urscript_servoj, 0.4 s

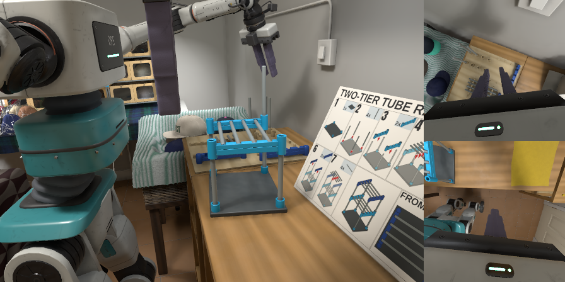R joints 141 80 -105 121 -63 116 -135, 299 -366 341, 0 -1 -100, 0 -100 1, 0. L joints 112 46 -101 84 -97 90 -107, 594 345 294, 32 23 -92, 59 -81 0, 30. Torso joints 384. Base. Camera 333 -706 406, 4 95 -32, 100 -6 -6
servoj([2.4670, 1.3948, -1.8335, 2.1048, -1.1000, 2.0193, -2.3489]) # right
rq_move(255) # right
servoj([1.9586, 0.8023, -1.7647, 1.4669, -1.7009, 1.5685, -1.8762]) # left
rq_move(196) # left
set_torso([0.384])
set_base([0.000, 0.000, 0.0000])

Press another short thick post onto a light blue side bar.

rq_move(254) # right
servoj([1.8718, 0.9095, -1.7962, 1.3720, -1.8084, 1.4082, -2.0388]) # left
set_base([0.000, 0.000, -0.0001])
